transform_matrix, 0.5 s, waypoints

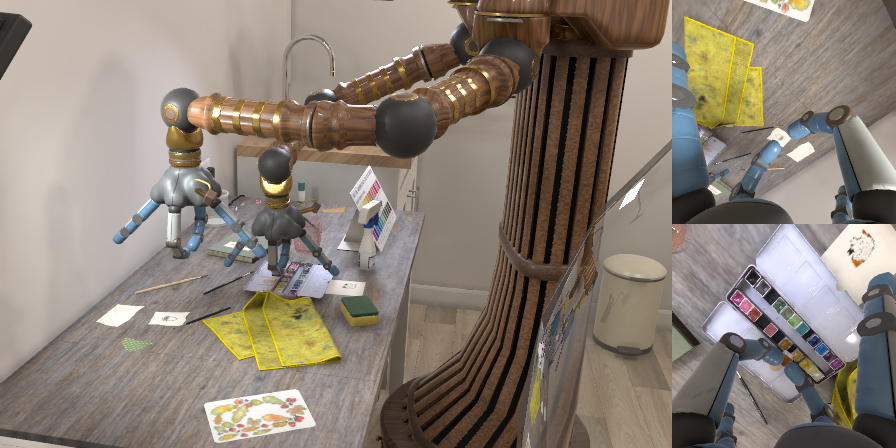R 576 142 40, -4 -12 -99, 16 98 -13, 9, tips 0 -14 163, 137 0 165, 0 14 164, -137 0 164. L 724 499 219, 0 -1 -100, 17 99 0, 20, tips 0 20 163, 146 0 157, 0 -20 163, -146 0 157. Base. Camera 417 1830 749, 1 -95 -33, -100 -2 3
right matrix: -0.986 0.164 -0.039 0.576 0.168 0.978 -0.125 0.142 0.017 -0.129 -0.991 0.040; gripper: 0.009; thumb: 0.000 -0.014 0.163; index: 0.137 0.000 0.165; middle: 0.000 0.014 0.164; ring: -0.137 0.000 0.164
left matrix: -0.986 0.167 0.002 0.724 0.167 0.986 -0.005 0.499 -0.003 -0.005 -1.000 0.219; gripper: 0.020; thumb: 0.000 0.020 0.163; index: 0.146 0.000 0.157; middle: 0.000 -0.020 0.163; ring: -0.146 0.000 0.157
base: 0.000 0.000 0.000

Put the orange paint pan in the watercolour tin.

right matrix: -0.985 0.168 -0.034 0.576 0.171 0.978 -0.116 0.145 0.014 -0.120 -0.993 0.031; gripper: 0.000; thumb: 0.000 -0.013 0.161; index: 0.140 0.000 0.162; middle: 0.000 0.012 0.162; ring: -0.137 0.000 0.165
left matrix: -0.986 0.167 0.002 0.723 0.167 0.986 -0.004 0.499 -0.003 -0.003 -1.000 0.219
